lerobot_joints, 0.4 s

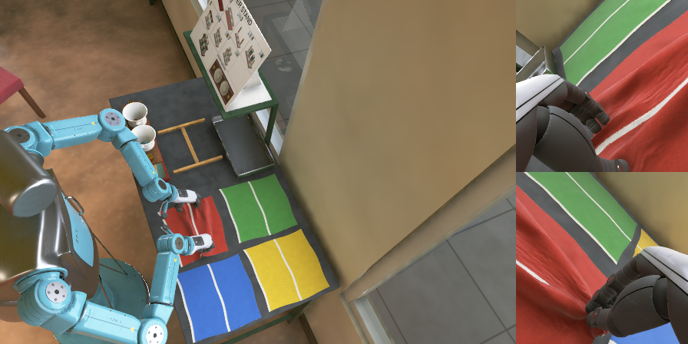R joints 46 31 -68 104 15 -76 67, 492 -122 41, 1 0 -100, 100 0 1, 0, tips 13 42 124, 21 51 125, 4 54 124. L joints 70 23 -100 94 25 -68 91, 499 66 18, 0 -1 -100, -100 1 0, 46, tips 15 -17 124, 21 -78 125, 4 -77 125. Torso joints 357. Base. Camera 347 -605 1500, 28 42 -86, 91 -39 10
{"right_j1.pos": 46.4, "right_j2.pos": 31.4, "right_j3.pos": -67.6, "right_j4.pos": 103.9, "right_j5.pos": 15.2, "right_j6.pos": -76.4, "right_j7.pos": 66.7, "right_grip.pos": 0, "right_thumb_x.pos": 13.3, "right_thumb_y.pos": 42.3, "right_thumb_z.pos": 124.2, "right_index_x.pos": 21.0, "right_index_y.pos": 51.2, "right_index_z.pos": 125.5, "right_middle_x.pos": 4.0, "right_middle_y.pos": 53.6, "right_middle_z.pos": 124.0, "left_j1.pos": 69.8, "left_j2.pos": 23.0, "left_j3.pos": -100.5, "left_j4.pos": 93.8, "left_j5.pos": 25.0, "left_j6.pos": -67.9, "left_j7.pos": 90.6, "left_grip.pos": 47, "left_thumb_x.pos": 15.1, "left_thumb_y.pos": -16.8, "left_thumb_z.pos": 123.9, "left_index_x.pos": 21.0, "left_index_y.pos": -77.5, "left_index_z.pos": 124.9, "left_middle_x.pos": 4.4, "left_middle_y.pos": -77.0, "left_middle_z.pos": 125.4, "t1.pos": 357.5, "forward.pos": 0.0, "left.pos": 0.0, "turn_left.pos": 0.0}

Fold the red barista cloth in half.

{"right_j1.pos": 46.4, "right_j2.pos": 31.5, "right_j3.pos": -67.6, "right_j4.pos": 103.9, "right_j5.pos": 15.2, "right_j6.pos": -76.4, "right_j7.pos": 66.7, "right_grip.pos": 0, "right_thumb_x.pos": 19.1, "right_thumb_y.pos": 73.7, "right_thumb_z.pos": 107.9, "right_index_x.pos": 19.1, "right_index_y.pos": 30.7, "right_index_z.pos": 115.1, "right_middle_x.pos": 4.8, "right_middle_y.pos": 46.2, "right_middle_z.pos": 120.4, "left_j1.pos": 69.4, "left_j2.pos": 22.9, "left_j3.pos": -100.5, "left_j4.pos": 93.3, "left_j5.pos": 24.6, "left_j6.pos": -67.5, "left_j7.pos": 90.7, "left_grip.pos": 47, "left_thumb_x.pos": 15.3, "left_thumb_y.pos": -16.5, "left_thumb_z.pos": 124.0, "left_index_x.pos": 21.0, "left_index_y.pos": -77.7, "left_index_z.pos": 124.9, "left_middle_x.pos": 4.4, "left_middle_y.pos": -77.0, "left_middle_z.pos": 125.5, "t1.pos": 357.5, "forward.pos": 0.0, "left.pos": 0.0, "turn_left.pos": 0.0}
